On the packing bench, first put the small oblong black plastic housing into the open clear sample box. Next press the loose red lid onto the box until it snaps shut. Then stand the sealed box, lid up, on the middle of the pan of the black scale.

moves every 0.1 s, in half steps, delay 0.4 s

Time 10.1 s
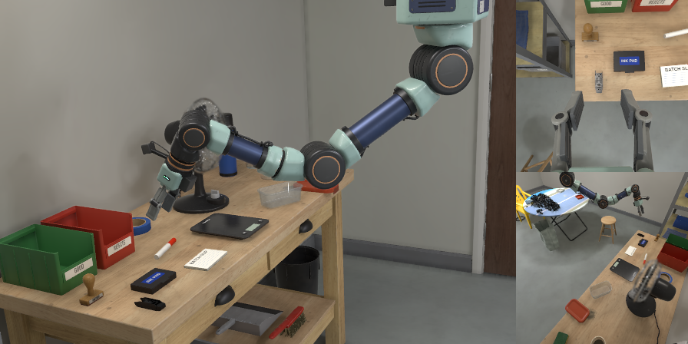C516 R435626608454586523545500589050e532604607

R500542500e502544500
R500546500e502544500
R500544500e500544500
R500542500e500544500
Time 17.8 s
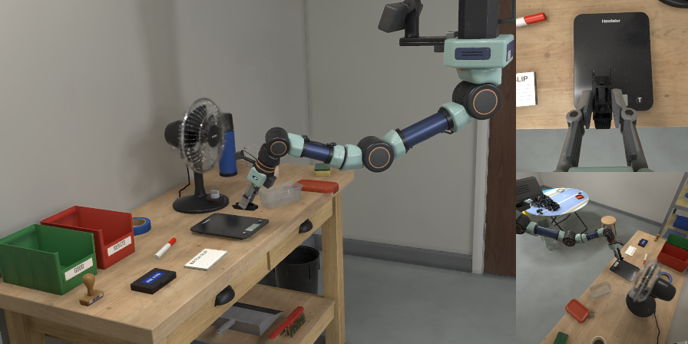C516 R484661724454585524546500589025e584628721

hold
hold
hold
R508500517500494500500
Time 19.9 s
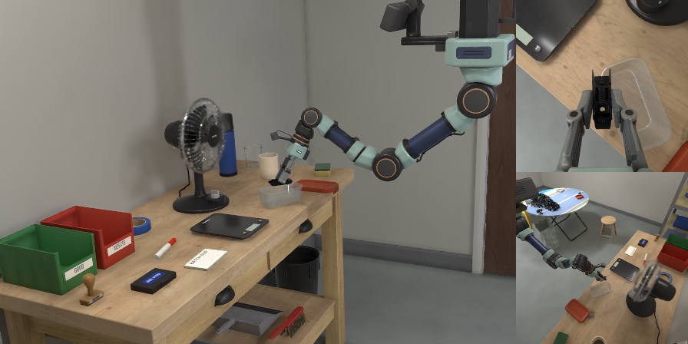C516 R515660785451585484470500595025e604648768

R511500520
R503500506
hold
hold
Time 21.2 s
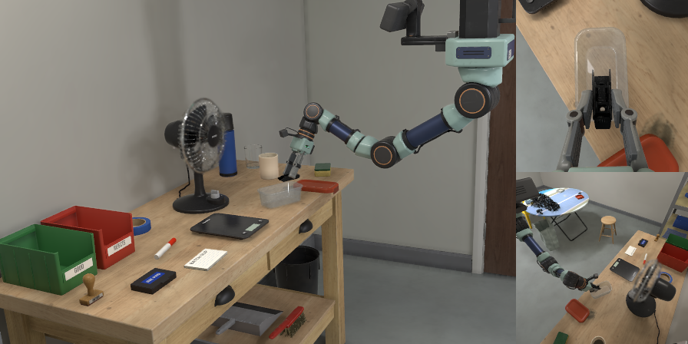C516 R518665799456586473448500585025e603642775

R496540497
R498520500
R500508500
R500502500500500500510
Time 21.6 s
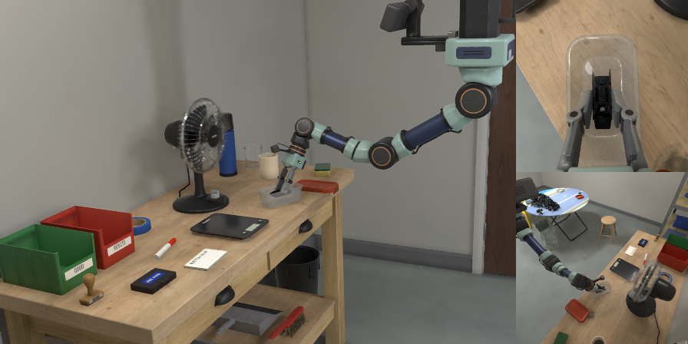C516 R512679795456586473448500585025e603643773

R502502500500500500508
hold
R500500500
hold
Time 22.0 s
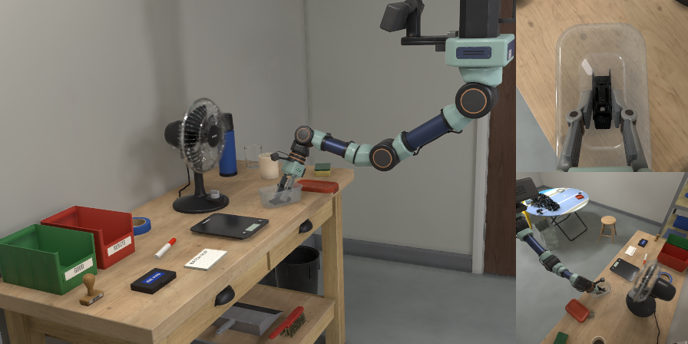C516 R512682795456586473448500585025e603644772

hold
hold
R500480500
R502456502
R513424510498502498500
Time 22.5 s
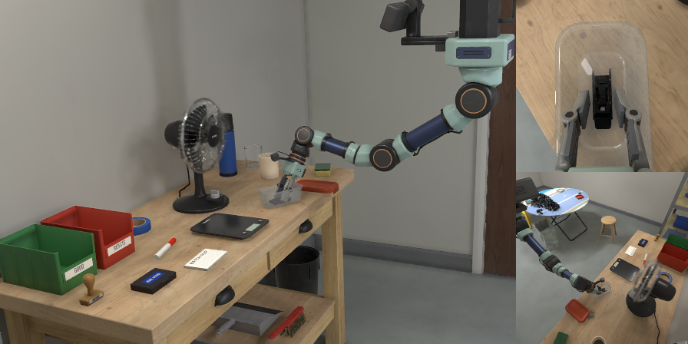C516 R512683795456586473448500585033e603644772

R526410518496510497500
R529426522487538492500
R525458522474564484500
R523480523468580481500
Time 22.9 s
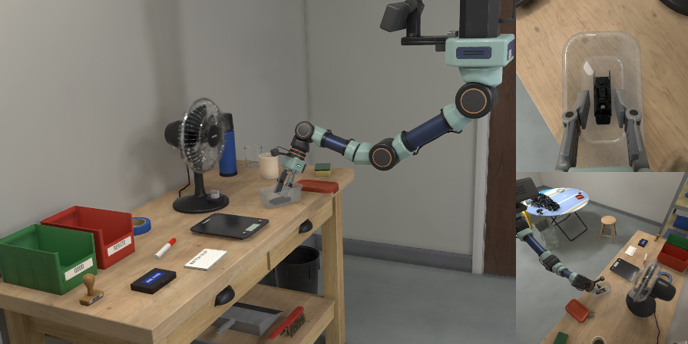C516 R513674795456586473449500586033e603643773

R520490527468582483500
R524498528468580485500
R526500530467582487500
R530500534467582489500
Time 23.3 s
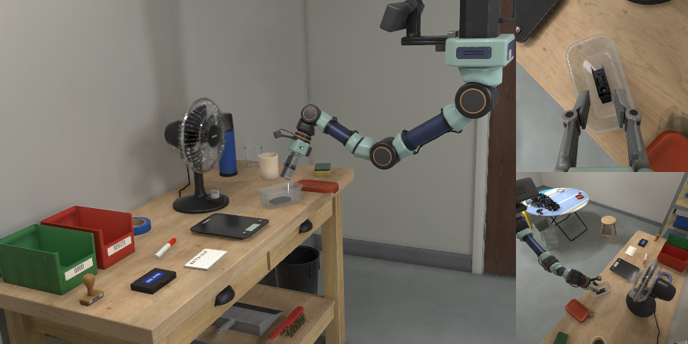C516 R518663800454586479487517598033e604644775

R531500537467582489500
R533504541467582491500
R535504541467582493497
R537506541466582495500
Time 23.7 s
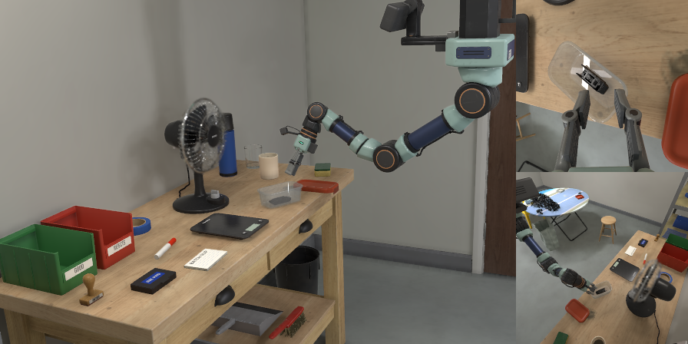C516 R524662807452587487546537581033e608647776

R538508544466584497500
R536508543468582500500
R536508543468582500500
R536510543465582501500
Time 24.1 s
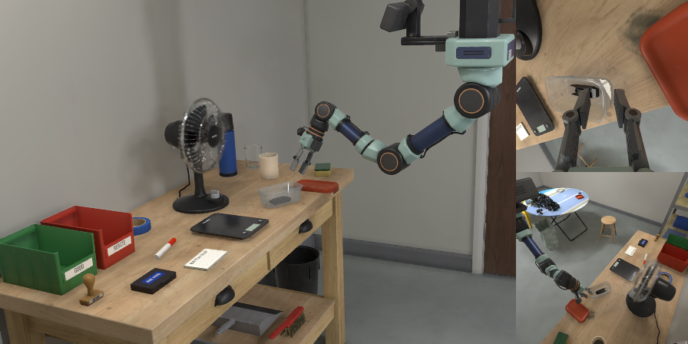C516 R531663816451587495583548529030e612650778

R536510543465584503500
R535512541467582506500
R533514539467584508500
R531514537469582508500
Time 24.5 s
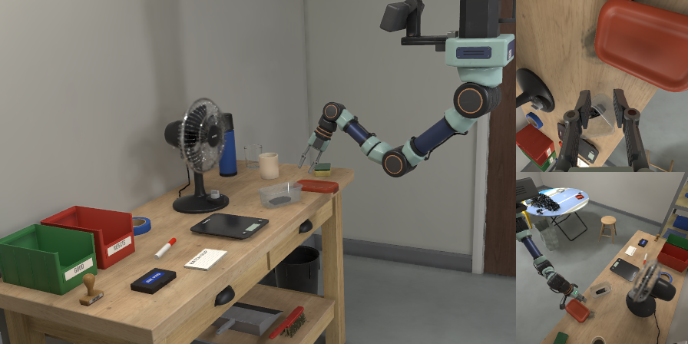C516 R539665825451587503581547465030e617653779

R530514534468582510500
R526516530468582512500
R523516525468582514500
R519514523470580514500
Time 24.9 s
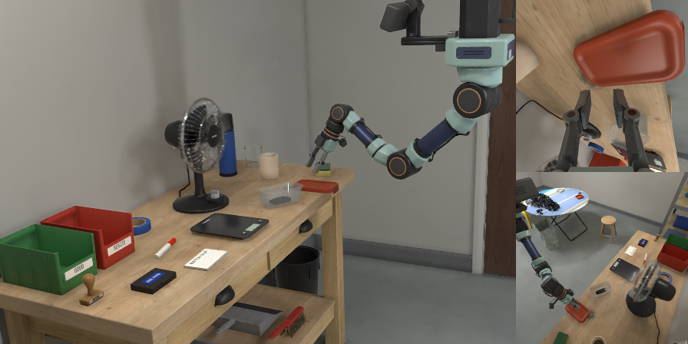C516 R546668834452587512542535416030e621655780

R516514518472576514500
R510510514480558511500
R507506507487536508500
R503504505493518505500
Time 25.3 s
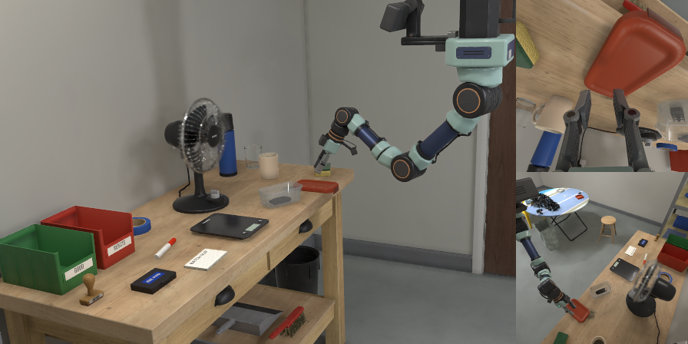C516 R551671840453586520483513402030e624658780

R502502502498506502500
hold
hold
R496512501
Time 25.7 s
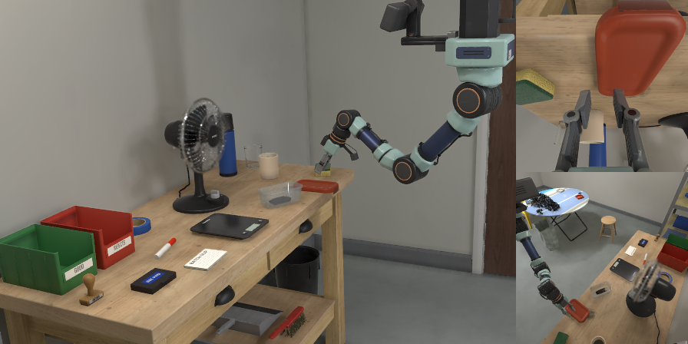C516 R553672842454586524454500411030e626659779

R492526503
R491534505
R493532505500502500500
R495526503
R498518500
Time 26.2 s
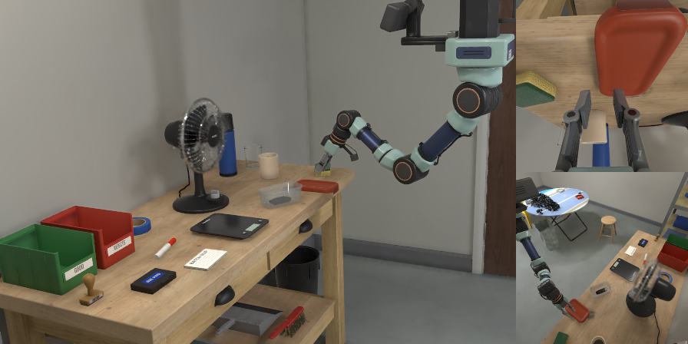C516 R552674842454586524454500411030e626659779

R500514500
R500510500
R500506500
hold
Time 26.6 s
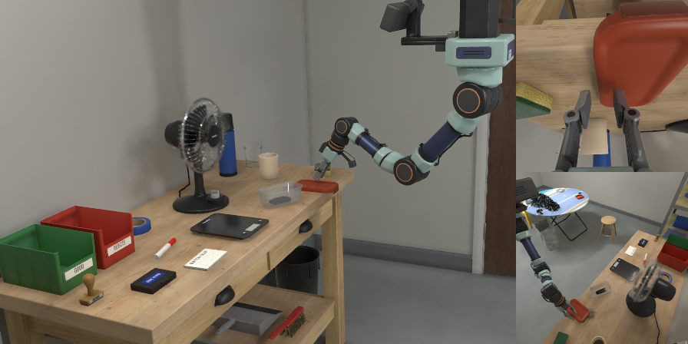C516 R551680843455586524453500412030e626660778

R502506498500500498477
hold
hold
hold
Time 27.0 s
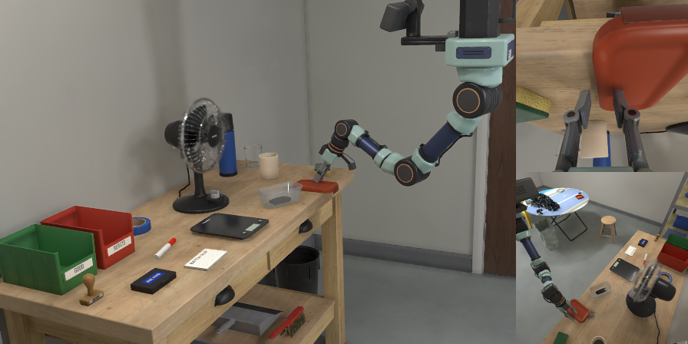C516 R551682843454586524453500412030e626660778

hold
R502496498
R500484498
R500466500
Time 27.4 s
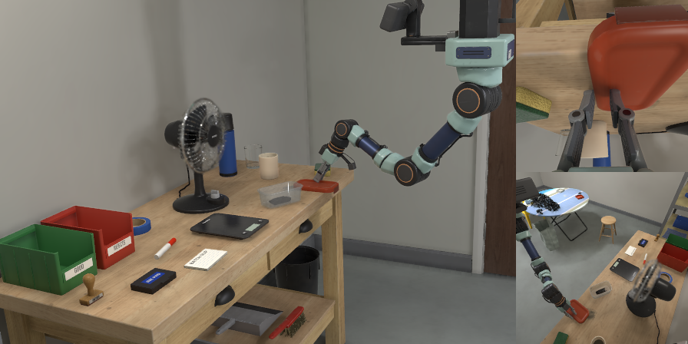C516 R551682843454586524453500412020e626660778

R498448502
R500436500
R500434500
R500444500
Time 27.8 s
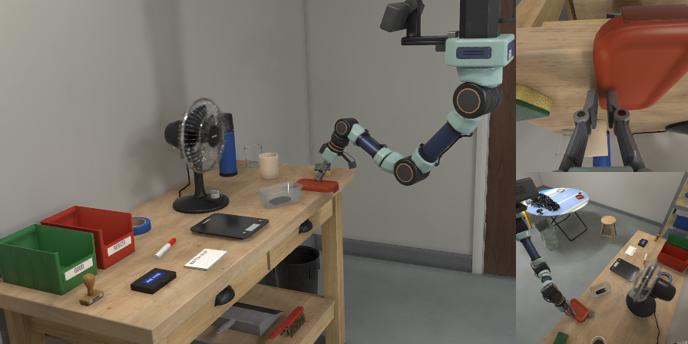C516 R551678843455586524453500412011e625660778

R500462500
R500482500
hold
R500500500
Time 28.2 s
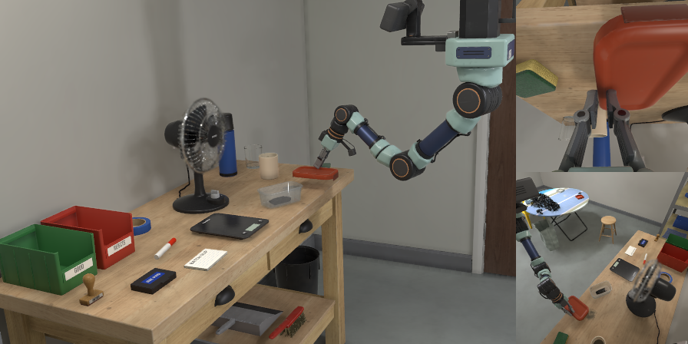C516 R551665843455586525453501412011e622655781

hold
R498500498500498500500
R491500489500492502500
R483498475500486502500
R473496460499478504500
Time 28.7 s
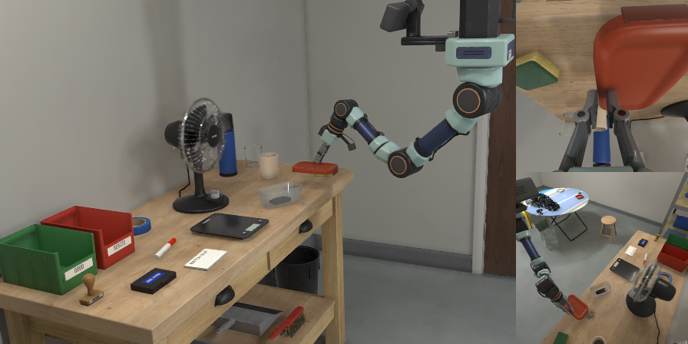C516 R551663843455586525453501412011e622654782

R463494446497470506500
R458494440497464506500
R458494438499464506500
R456494435499464506500
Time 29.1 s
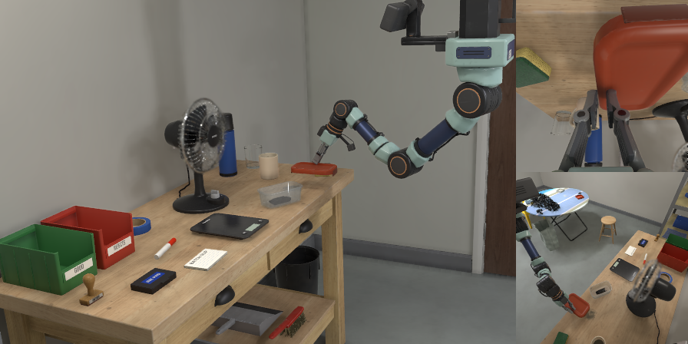C516 R547662838452585520462500408011e621655781

R458494436499464506500
R458494438499462506500
R458494438497464506500
R458494438497464506500
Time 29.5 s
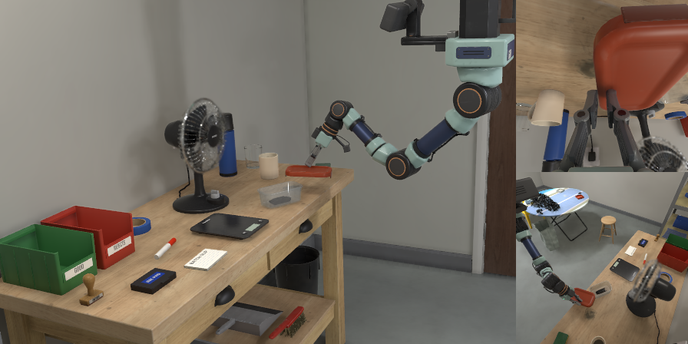C516 R539661824445583506487498401011e619655778

R458492438499464506500
R458494438499464506500
R460494438497464506500
R460494438497464506500
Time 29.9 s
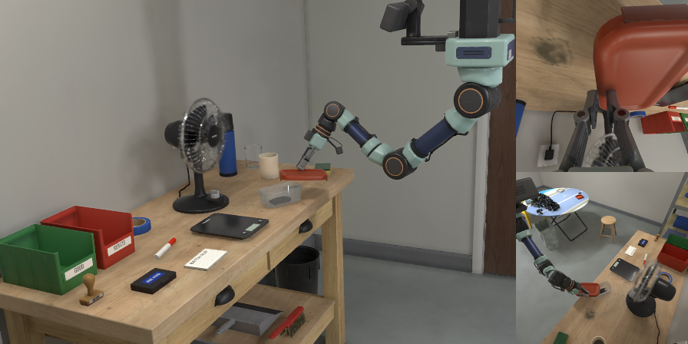C516 R530660811442581490514497401011e615653776

R462494440499466506500
R470494453499474504500
R480496469499482504500
R492498487
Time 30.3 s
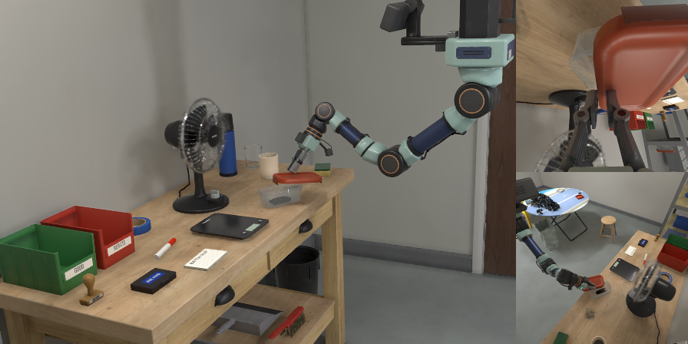C516 R522659797444579474539497408011e610649775

hold
R500500500
hold
R497498504
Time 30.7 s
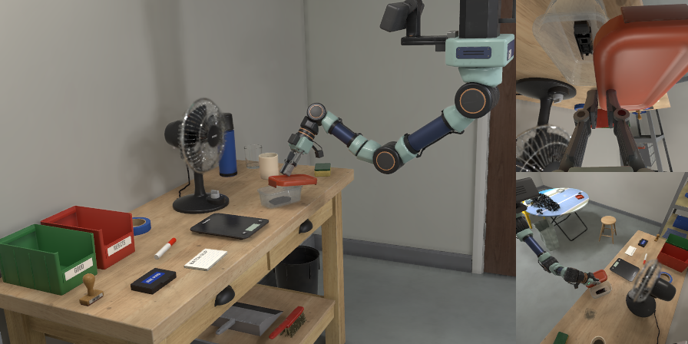C516 R517658790446577466552499415011e606647773

R492498517497500504500
R485496538493500509500
R475494563490500515500
R467492578489500519500
R473504561492500517500
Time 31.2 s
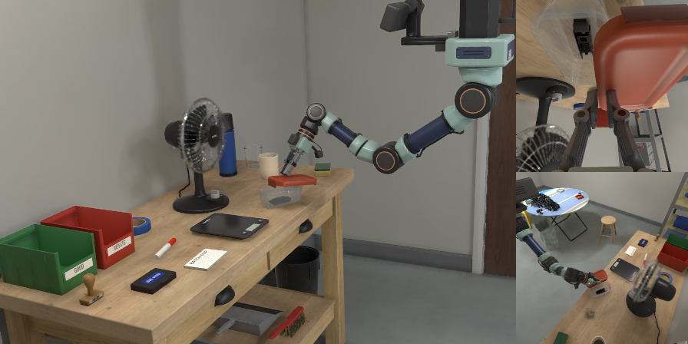C516 R517658790446577466552499415011e606646774

R485518536
R494526511497502504500
R494520501
R492512497
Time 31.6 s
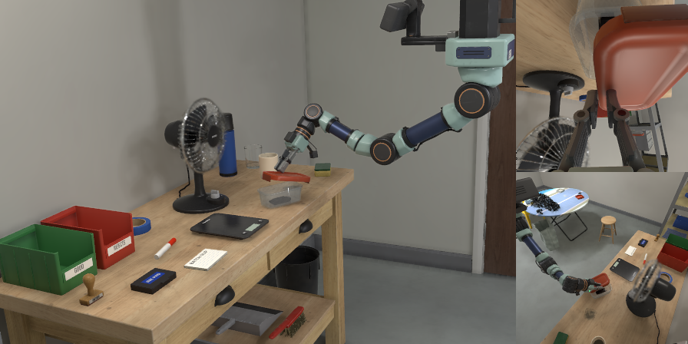C516 R511657803439568460553497415011e605637783

R493504495
R491502495
R491502495502500498500
R491506495505500495500
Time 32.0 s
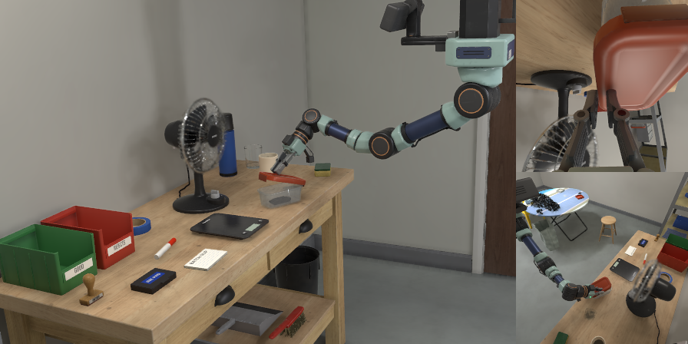C516 R509661806437566459553497415011e605636783

R491510495508500489500
R491514495510500483500
R491514495511500481500
R491514495511500481500
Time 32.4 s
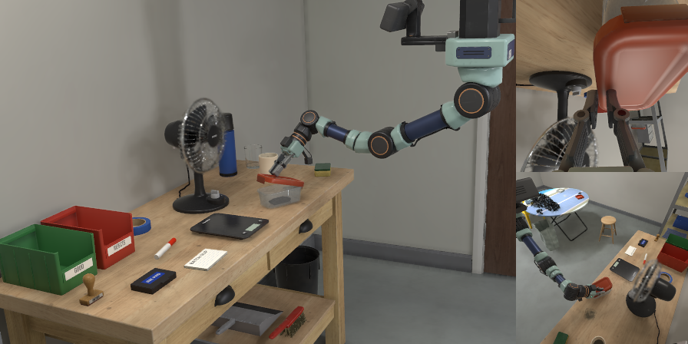C516 R507662805438567460553498415011e603635783

R493514495510500483500
R494512497508500485500
R496510497508500487500
R496508497506502489500
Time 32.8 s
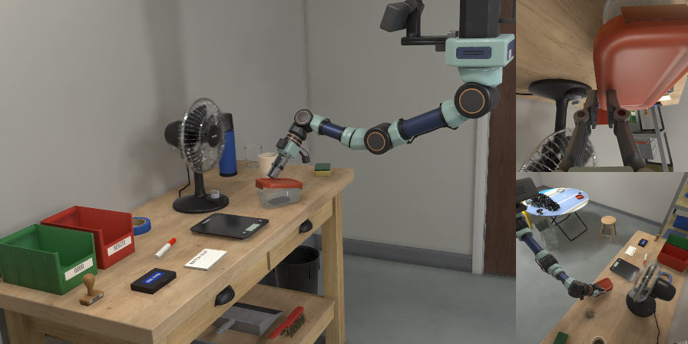C516 R505665803446576464553498415011e599629781

R496508497505500491500
R498504498
R500500500502500498500
hold
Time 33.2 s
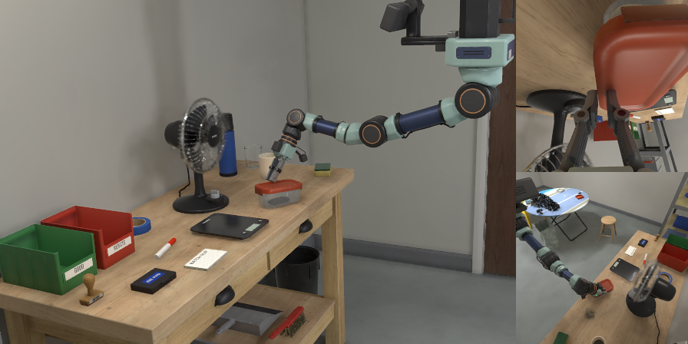C516 R504667803454583469553498415011e595623780

hold
R500500500500500500511
hold
hold
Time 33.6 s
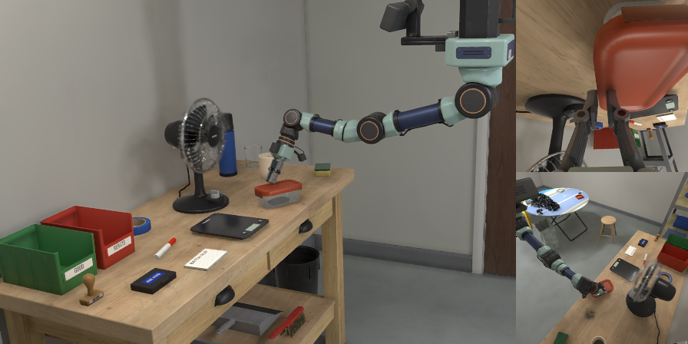C516 R504668802457586471552498415011e594621780

hold
R500498500
R500486500
R503472496
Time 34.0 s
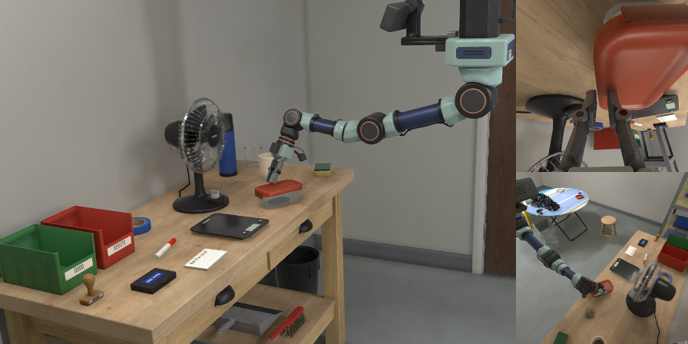C516 R504668802457586471552498415022e594622779

R511474477
R524486457502500500478
R527496451
R521500463502500500500
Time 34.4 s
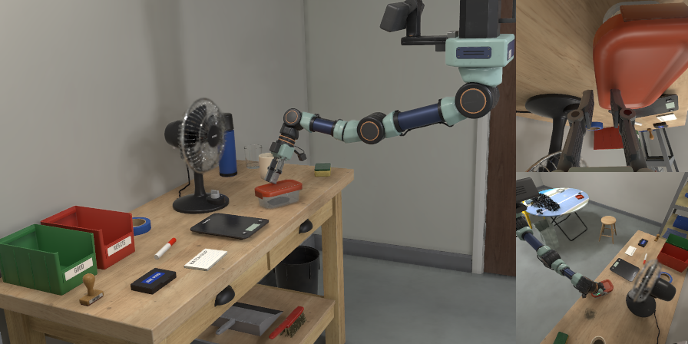C516 R504666802457586471552498415022e594622779

R511500481
hold
hold
hold
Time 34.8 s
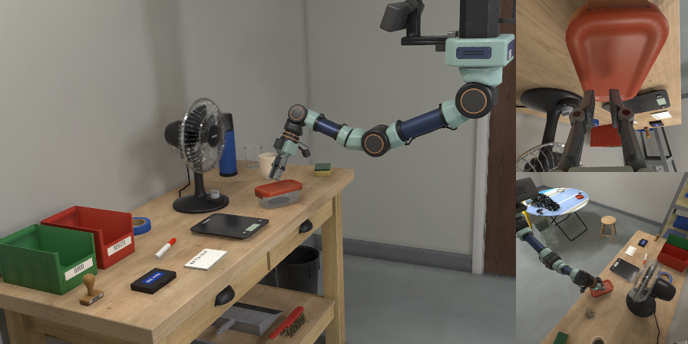C516 R508663795456586473552499415010e598635774

hold
hold
R498516500
R498530498
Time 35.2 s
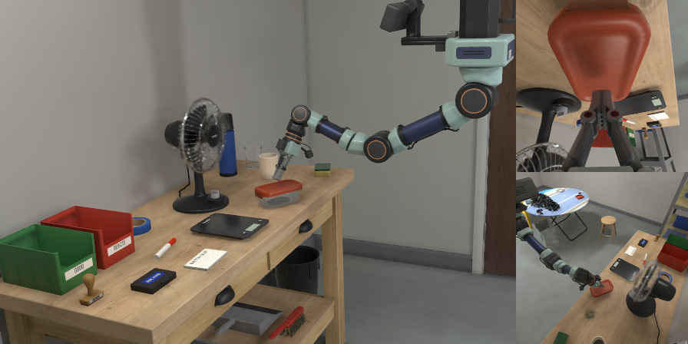C516 R509663793456586473552500415000e598636774

R500534498
R500530500
R500526500
R502530500
R502536498
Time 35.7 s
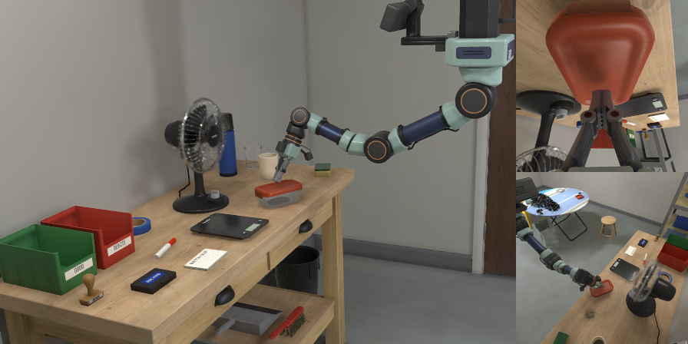C516 R509667793457586473552500415000e599638773

R502540500
R502542498
hold
hold
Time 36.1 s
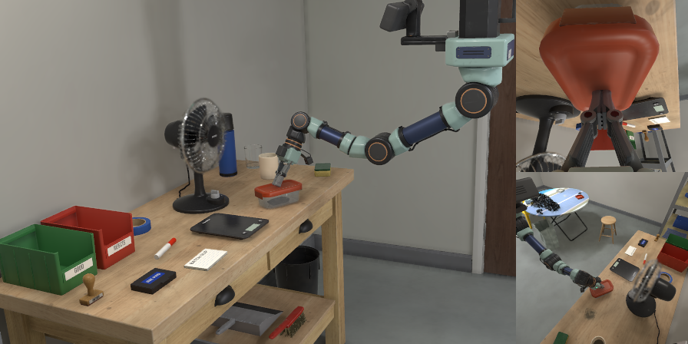C516 R509669793456585473552500415000e600639773

R502524498
R502502498502500498510
R504474501500500500503
R511446506495500503540
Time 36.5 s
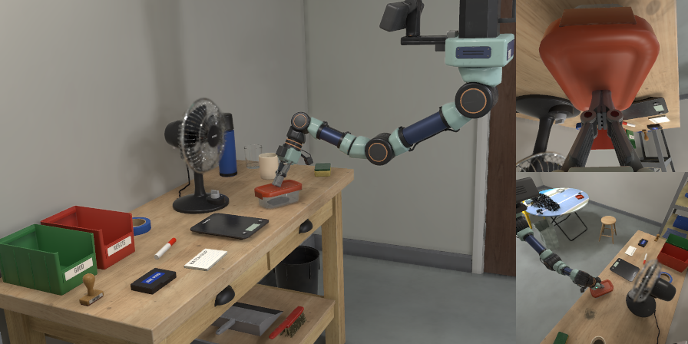C516 R509669793456585472552500415000e600639773

R531448520488498513540
R556474532483498522540
R573496538483498524540
R573504540485498522540
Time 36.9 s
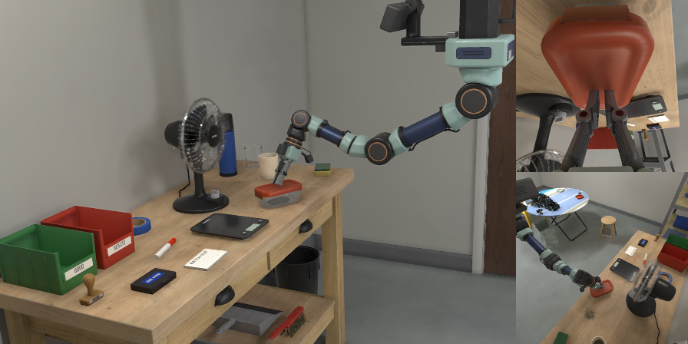C516 R510664793455585472552499415009e599638774

R571512542485498522540
R569524540485500524540
R556542532486502526500
R541554524486504526500
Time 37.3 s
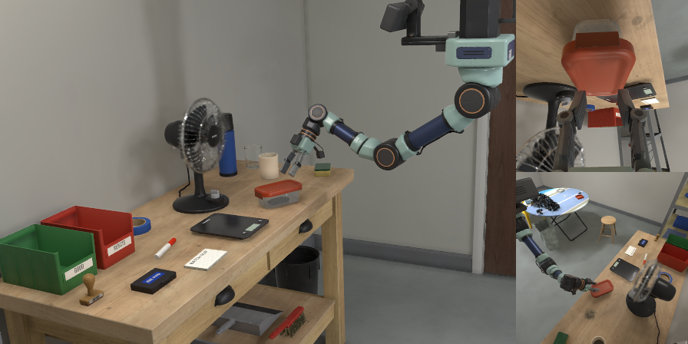C516 R523660801443573462553498416056e611647779

R523554511489504523500
R506544503494502515500
R498524500497502508500
hold
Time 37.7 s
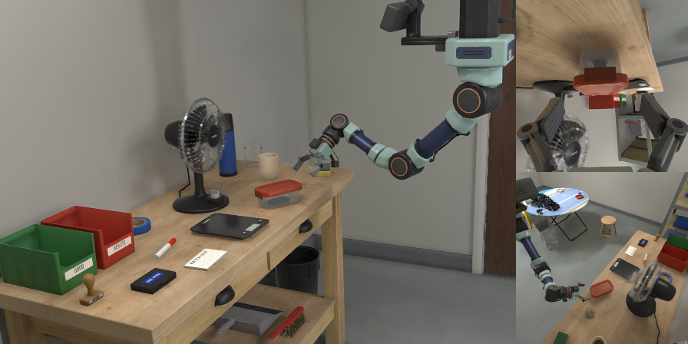C516 R535668808431557456553499415096e625658780

hold
hold
R483510490
R466520481
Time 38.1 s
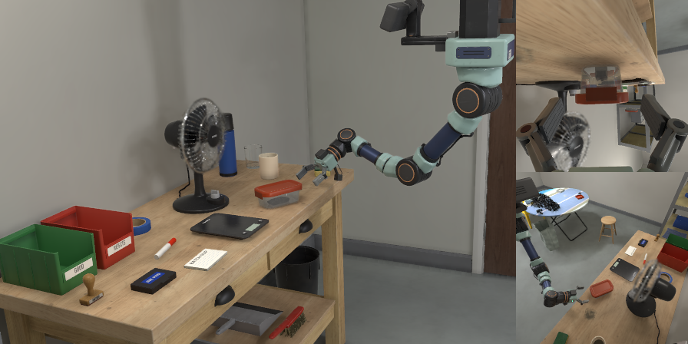C516 R535674809426550455552500414096e628661779

R451530473500500502500
R444536470
R444536468
R450532471
R465524479
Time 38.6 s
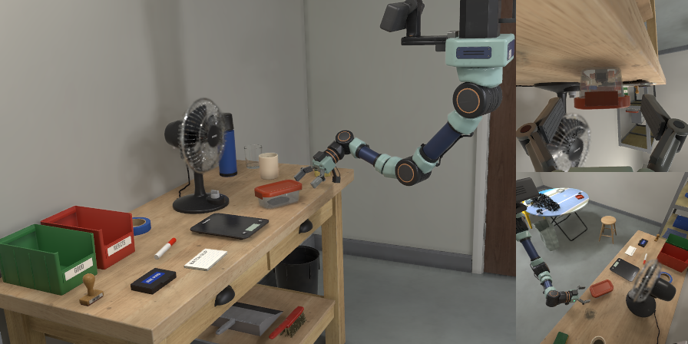C516 R531677806426551455552500414096e626660777

R478516487
hold
R498502500
hold
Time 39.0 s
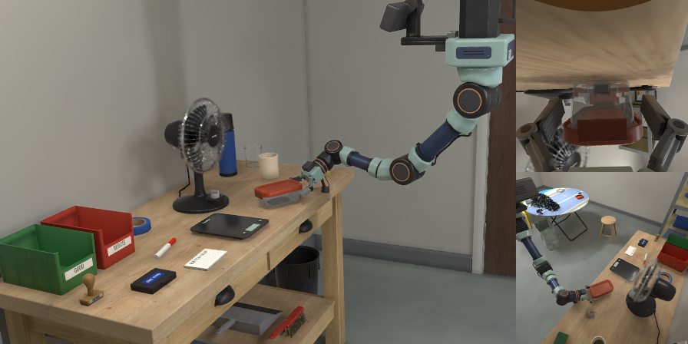C516 R520684800426550455552500415096e620658776

R500500500500500500473
hold
hold
hold
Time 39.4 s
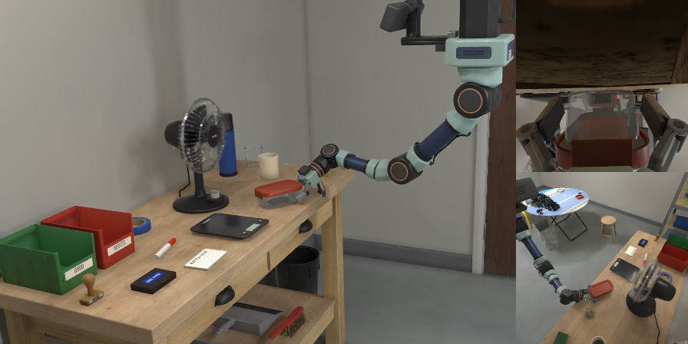C516 R518685799426550455552500414096e620658775

hold
hold
R500498500
R500488500500500500490
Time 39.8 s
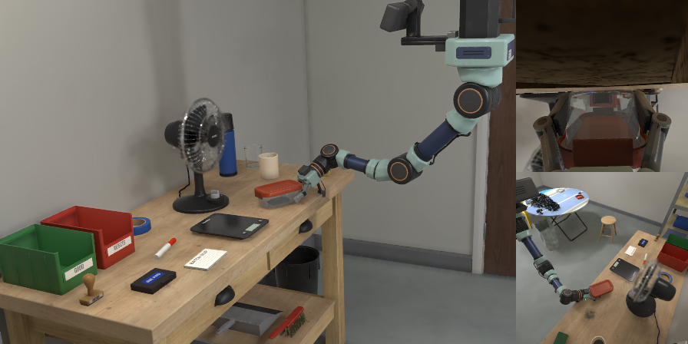C516 R518685799426550455552500414076e620658775

R500476500
R498462500
R500454500
R500458500
R500468500
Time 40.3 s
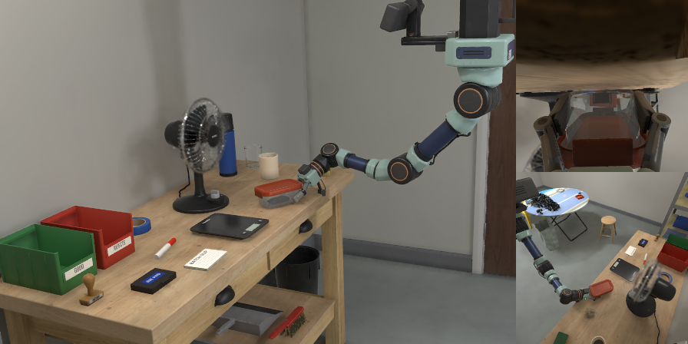C516 R518683799426550455552500414076e620658775

R500484500
hold
R500500500
hold
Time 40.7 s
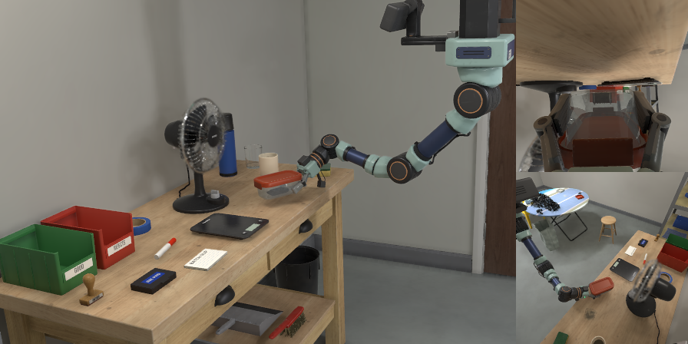C516 R518675799426550456552500414076e619657776

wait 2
R486500484500504500500
R469500463500506500500
R448502436500510500500
R438504423500514500500
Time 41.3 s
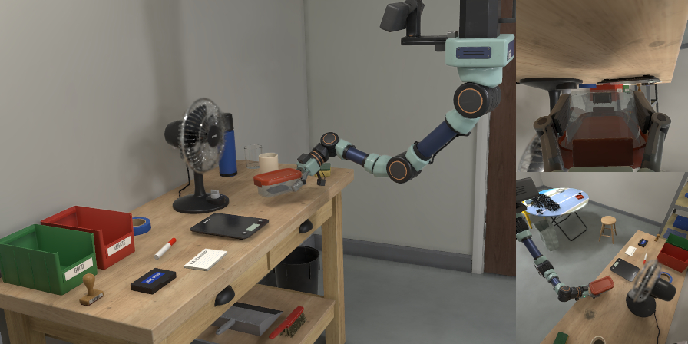C516 R518674798426550455552500414076e619657776

R431504414502514502500
R427502411502516502500
R427502411500516502500
R429504412500514502500
